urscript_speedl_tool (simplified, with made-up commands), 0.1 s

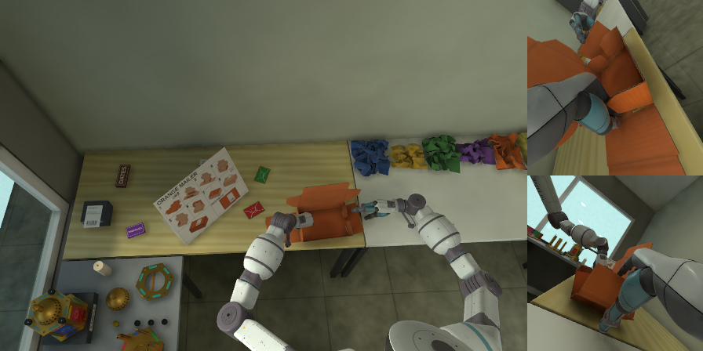R 450 1697 700, -77 63 -1, -63 -77 0, 75, tips 22 -7 153, 21 123 154, 9 54 93. L 156 1753 677, -10 94 31, -96 -1 -29, 0, tips 18 -47 152, 25 -63 155, 9 -56 78. Base. Camera 2578, -1 88 47, 100 1 0

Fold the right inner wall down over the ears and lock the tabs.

right: speedl(in_tool([0.007, 0.067, 0.058, 0.00, 0.00, 0.00]), a=5)
right: rq_move(93)
right: set_thumb([0.000, 0.000, 0.000])
right: set_index([0.000, 0.000, 0.000])
right: set_middle([0.000, 0.000, 0.000])
left: speedl(in_tool([0.000, 0.000, 0.000, 0.00, 0.00, 0.00]), a=5)
left: rq_move(255)
left: set_thumb([0.000, 0.000, 0.000])
left: set_index([0.000, 0.000, 0.000])
left: set_middle([0.000, 0.000, 0.000])
set_base([0.000, 0.000, 0.00])
